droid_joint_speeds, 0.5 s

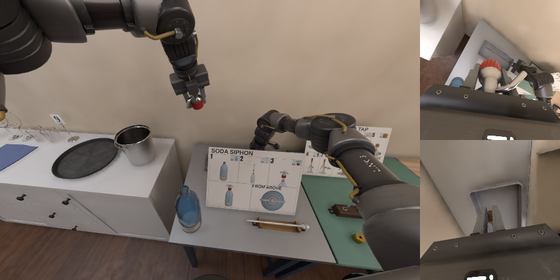R joints 86 29 -112 57 -61 5 44, 670 -351 82, 15 0 -99, -97 21 -15, 11. L joints 130 -3 -111 70 -64 29 -3, 622 -30 475, 35 -19 -92, 8 -97 23, 43. Torso joints 843. Base. Camera 135 -12 698, 76 -10 -64, -14 -99 0

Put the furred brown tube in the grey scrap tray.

[-0.07, -0.01, 0.00, -0.02, 0.05, -0.03, 0.01, 1.00, 0.00, 0.00, 0.00, 0.00, 0.00, 0.00, 0.00, 0.70, 0.000, 0.000, 0.000, 0.000]
